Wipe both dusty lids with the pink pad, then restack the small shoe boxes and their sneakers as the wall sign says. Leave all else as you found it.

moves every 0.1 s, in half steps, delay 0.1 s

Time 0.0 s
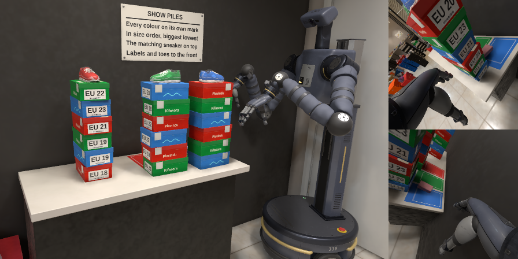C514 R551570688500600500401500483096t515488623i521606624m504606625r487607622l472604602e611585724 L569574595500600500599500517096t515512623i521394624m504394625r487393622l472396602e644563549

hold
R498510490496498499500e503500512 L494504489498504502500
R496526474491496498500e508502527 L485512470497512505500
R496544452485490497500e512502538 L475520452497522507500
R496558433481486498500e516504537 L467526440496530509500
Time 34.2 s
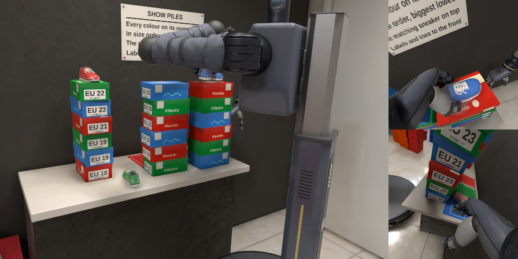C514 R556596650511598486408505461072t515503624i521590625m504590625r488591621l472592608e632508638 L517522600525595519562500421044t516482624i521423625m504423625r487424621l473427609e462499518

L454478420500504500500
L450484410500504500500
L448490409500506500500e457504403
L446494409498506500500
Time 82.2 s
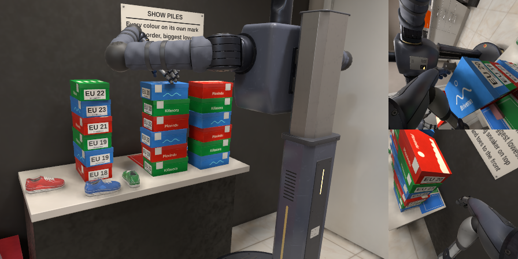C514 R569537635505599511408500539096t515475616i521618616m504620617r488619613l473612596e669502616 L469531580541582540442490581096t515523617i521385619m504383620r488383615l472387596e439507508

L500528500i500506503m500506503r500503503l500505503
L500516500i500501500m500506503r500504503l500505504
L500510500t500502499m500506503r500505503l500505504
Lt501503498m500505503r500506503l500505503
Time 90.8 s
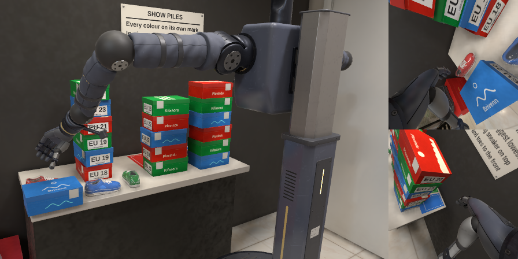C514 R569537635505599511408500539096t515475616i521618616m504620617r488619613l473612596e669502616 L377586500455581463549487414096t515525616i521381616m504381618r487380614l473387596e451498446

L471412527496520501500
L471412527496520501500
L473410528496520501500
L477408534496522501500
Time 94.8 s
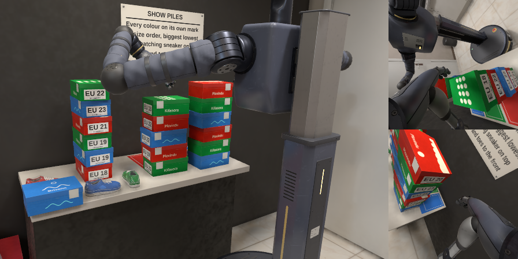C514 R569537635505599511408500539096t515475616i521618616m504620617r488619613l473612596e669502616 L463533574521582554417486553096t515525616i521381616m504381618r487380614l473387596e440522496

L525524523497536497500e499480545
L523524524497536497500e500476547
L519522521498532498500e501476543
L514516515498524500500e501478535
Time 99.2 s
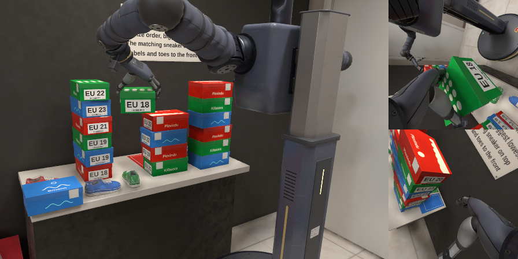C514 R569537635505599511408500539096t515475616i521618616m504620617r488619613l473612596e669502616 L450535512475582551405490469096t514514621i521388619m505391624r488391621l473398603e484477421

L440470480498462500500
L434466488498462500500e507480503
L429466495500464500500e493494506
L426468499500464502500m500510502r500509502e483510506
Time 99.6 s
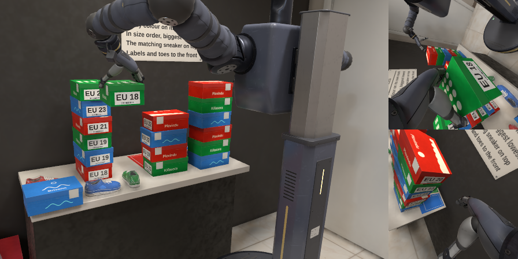C514 R569537635505599511408500539096t515475616i521618616m504620617r488619613l473612596e669502616 L435528507462583541418490443096t514514621i521388619m505391624r488391621l473398603e485475421

L423470504500464502500
L420474509500462500500
L423482512500464500500
L424490516500464502500
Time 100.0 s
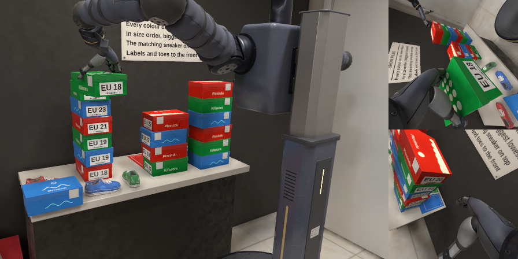C514 R569537635505599512408500539096t515475616i521618616m504620617r488619613l473612596e669502616 L417522508452583529437490423096t514514621i521388620m505391624r488392621l473397603e479475424

L428500516500464502500
L433510512500464502500e473482526
L439520509500462502500
L446532507500462502500
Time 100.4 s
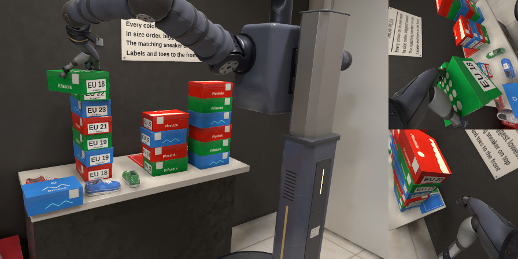C514 R569537635505599512408500539096t515475616i521618616m504620617r488619613l473612596e669502616 L401523510445583514462490408096t514514621i521388620m504391624r488392621l472397603e472472430

L453544502500464502500
L458554497498464502500
L466566493498464500500
L473572489500464500500e479464543
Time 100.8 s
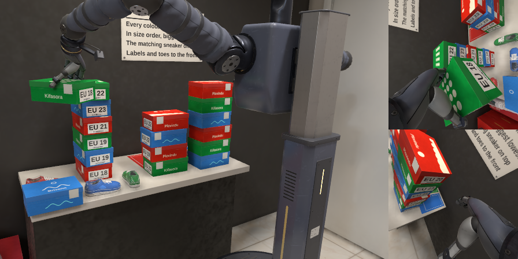C514 R569537635505599511408500539096t515475616i521618616m504620617r488619613l473612596e669502616 L390534510443582497489489401096t514514621i521388620m504391624r488392621l472397603e467468437

L481572486500466502500
L486570485500470502500
L491564488500476500500
L494556489500480500500
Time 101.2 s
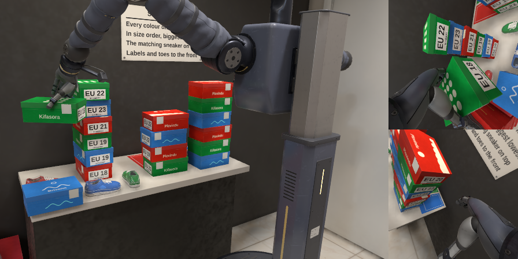C514 R569537635505599512408500539096t515475616i521618616m504620617r488619613l473612596e669502616 L386550506446582484514490402096t515514621i521388620m504391624r488392621l472397603e461458452

L496552489500482500500
L497552488498482500500e468482607
L495556487498480502500e465502595
L494564483500478502500
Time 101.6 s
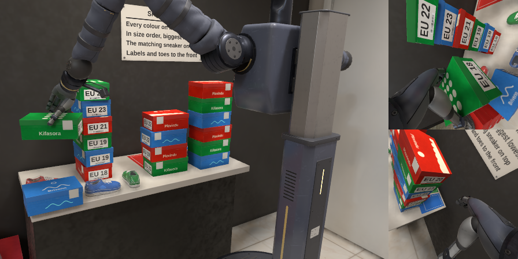C514 R569537635505599511408500539096t515475616i521618616m504620617r488619613l473612596e669502616 L384564503449582474531490405096t515514621i521388620m504391624r488392621l472397603e453454475

L496578480500474500500
L497592476500470500500i499505502m501510502
L499598476500470500500
L501596475500472500500
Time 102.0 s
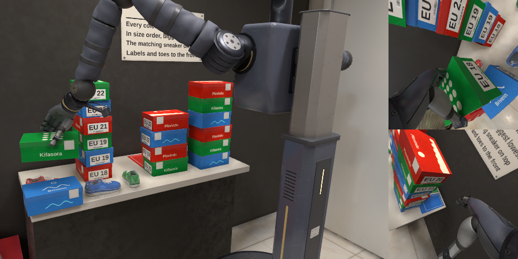C514 R569537635505599511408500539096t515475616i521618616m504620617r488619613l473612596e669502616 L383581499455582466548490413096t515514621i521388620m505391624r488392621l472396603e444466491

L502578479500480500500
L503554485500488500500
L503526493
hold
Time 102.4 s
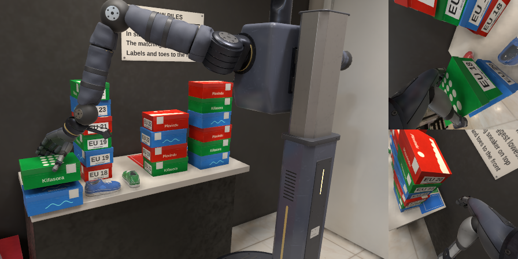C514 R569537635505599511408500539096t515475616i521618616m504620617r488619613l473612596e669502616 L384597494460582460560490420096t515514621i521388620m505391625r488392621l472396603e440478495

L502498502500500500500
hold
hold
L502508498
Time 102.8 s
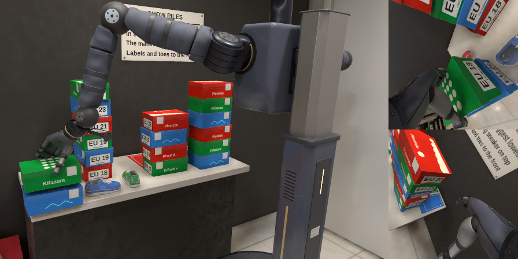C514 R569537635505599511408500539096t515475616i521618616m504620617r488619613l473612596e669502616 L384597495460582460560490420096t515514621i521388620m505391625r488392621l472396603e440478496

L503516497500502500500t498494501i500504501m501507501r500506502
L503514497t499498501i500501501m500502501r500502501l500499500
L502510500t500501500i500499500m500499500r500499500
L500506502t499502499i500498499m500498499r500498499l500499499
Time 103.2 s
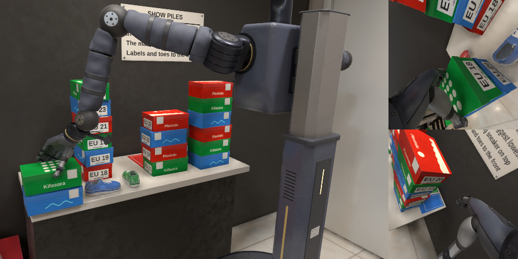C514 R569537635505599511408500539096t515475616i521618616m504620617r488619613l473612596e669502616 L384600494460582460559490420096t515516621i521387619m505390625r488391621l472396602e439481495

Lt499502499i500498498m500497498r500497498l500497498
L500502500t502503498i500497497m500496497r500497498l500496497
Lt500506497i500493495m500492494r500493495l500488491
Lt505508495r500493495l500491493
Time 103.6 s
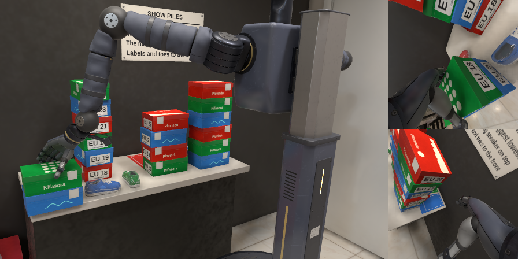C514 R569537635505599511408500539096t515475616i521618616m504620617r488619613l473612596e669502616 L384600494460582460559490420096t515520619i521383616m505386622r488388619l472392600e439481495

Lt499504497i500498499m499496496r500494495l500493495
L500498500t499501499i500502503r500497498
L500488500
L502476500500502500500
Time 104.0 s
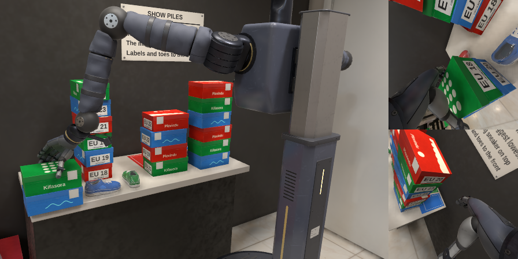C514 R569537635505599511408500539096t515475616i521618616m504620617r488619613l473612596e669502616 L384599494460582460559490420096t515525615i521380616m504381617r487380614l472385594e440480495

L507458503500504500500i500501500
L514444507502508502500
L526444515505516503500
L538454523507524505500
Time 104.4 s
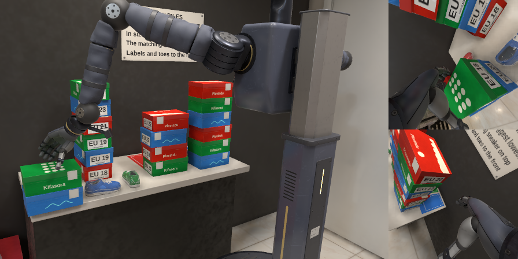C514 R569537635505599511408500539096t515475616i521618616m504620617r488619613l473612596e669502616 L387589496456583465553492416096t515525616i521382616m504381617r487380614l472385594e443470492

L547464527509530504500
L553468529510532506500
L558466531511532506500
L562458530512532508500
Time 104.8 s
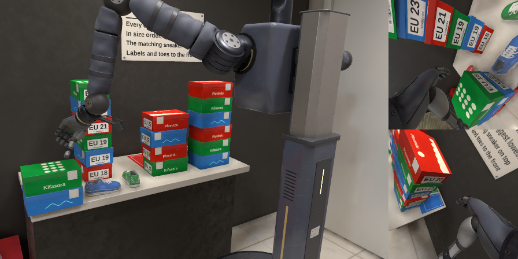C514 R569537635505599511408500539096t515475616i521618616m504620617r488619613l473612596e669502616 L397581503447582480534500406096t515525616i521381616m504381617r487380614l472385594e446463483

L565448527512532510500
L566440529512532510500
L564436533512532508500e536454476
L563434538512532508500e541456463
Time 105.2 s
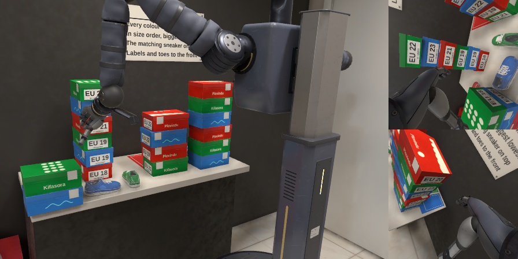C514 R569537635505599511408500539096t515475616i521618616m504620617r488619613l473612596e669502616 L411569510439579502510511401096t515525616i521381616m504381617r487380614l472385594e453453478

L558436543512532508500e542462448
L555438546510534508500e541470444
L550444551510534508500e538478449
L547448555510534506500e534488450
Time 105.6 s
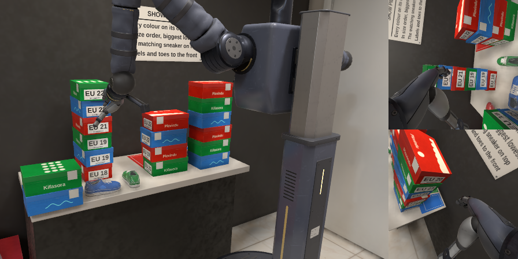C514 R569537635505599511408500539096t515475616i521618616m504620617r488619613l473612596e669502616 L424555521437574525483519403096t515525616i521381616m504381617r487380614l472385594e462446467

L545452558509534504500e527490462
L541456557509532504500e519500465
L530466547507526503500e511502475
L521476532504520501500
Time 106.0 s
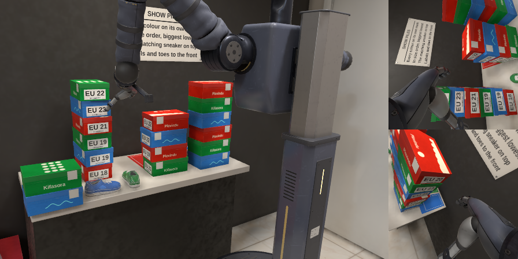C514 R570537635505599511408500539096t515475616i521618616m504620617r488619613l473612596e669502616 L434544534443569545459524412096t515525616i521381616m504381617r487380614l472385594e467445459

L510488516502510502500
hold
hold
hold
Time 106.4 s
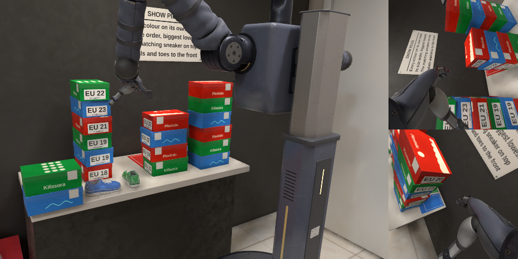C514 R569537635505599511408500539096t515475616i521618616m504620617r488619613l473612596e669502616 L436542538445568549454524415096t515525616i521381616m504381617r487380614l472385594e467445459

hold
L500502500502498498500
L500504500503496493500e499510486
L500506500501494487500e499518476
L500508498503492483500e497524468
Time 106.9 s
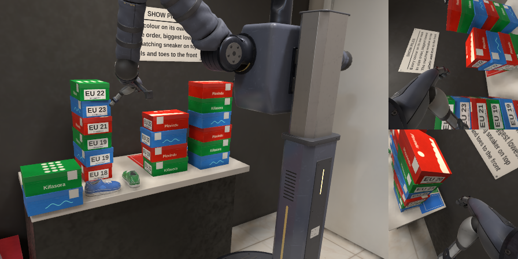C514 R570537635505599511408500539096t515475616i521618616m504620617r488619613l473612596e669502616 L436543538448570548457528414096t515525616i521381616m504381617r487380614l472385594e467447457

L502510500504488479500e497532460
L505514505502486473500e497540456
L510516510503486469500e494548452
L513516514505486464500e492558453
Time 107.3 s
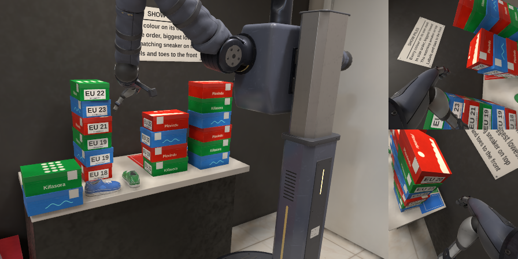C514 R569537635505599511408500539096t515475616i521618616m504620617r488619613l473612596e669502616 L438546539458578546473537411096t515525616i521381616m504381617r487380614l472385594e466456447

L517516521504486462500e488568455
L523516530503488458500e484576463
L529514541503490456500e480582472
L535510548501492457500e478586482
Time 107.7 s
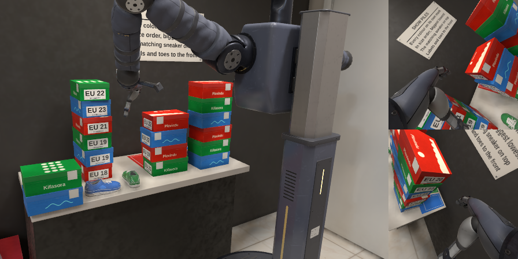C514 R569537635505599511408500539096t515475616i521618616m504620617r488619613l473612596e669502616 L445551546483588545497545411096t515525616i521381616m504381617r487380614l472385594e462473439

L540504555499494455500e474586495
L546496560497496458500e469584509
L550492563496498460500e465578520
L551486565494500462500e462570535
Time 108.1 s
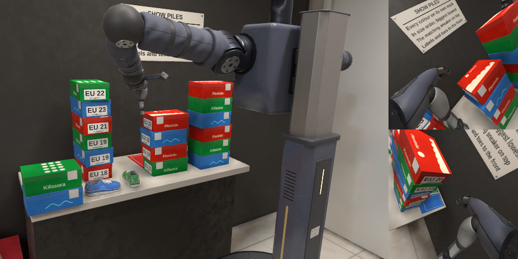C514 R569537635505599511408500539096t515475616i521618616m504620617r488619613l473612596e669502616 L455550558508590543512542410096t515525616i521381616m504381617r487380614l472385594e455492441

L553478564490500465500e463562547
L554472560488500472500e463556555
L553468556487502478500e462542561
L550466551486502483500e465526567
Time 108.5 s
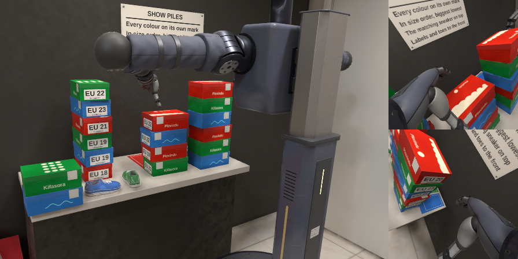C514 R569537635505599511408500539096t515475616i521618616m504620617r488619613l473612596e669502616 L467544571529589535519530407096t515525616i521381616m504381617r487380614l472385594e447504453

L546466543485500487500e470514570
L543466538484498491500e472502569
Re500498500 L538466533485498495500e475492567
L533466528487496499500
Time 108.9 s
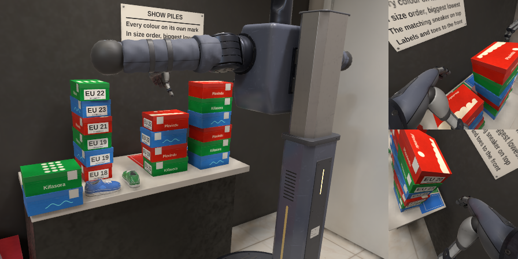C514 R569537635505599511408500539096t515475616i521618616m504620617r488619613l473612596e669502616 L477537580535591524522517404096t515525616i521381616m504381617r487380614l472385594e441505468

L527470521490496500500
L522476516492496502500e491486545
L515480513493496504500e491482533
L512484508495496503500
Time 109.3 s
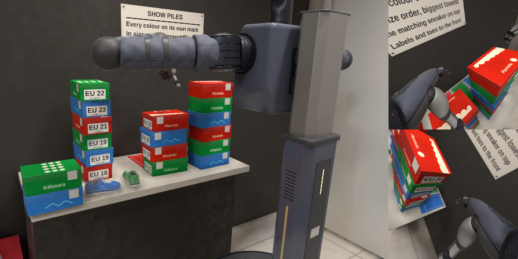C514 R569537635505599511408500539096t515475616i521618616m504620617r488619613l473612596e669502616 L482531584533592518525510404096t515525616i521381616m504381617r487380614l472385594e438502478

L507490505
L503494503
hold
hold
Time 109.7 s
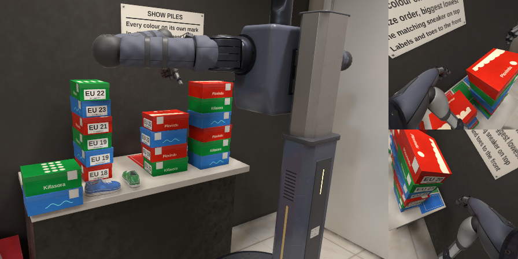C514 R569537635505599511408500539096t515475616i521618616m504620617r488619613l473612596e669502616 L483530584533593518526509404096t515525616i521381616m504381617r487380614l472385594e438501481

hold
L502476500
L504452501498500502500
L510452508497496505500
L522468518497492507500
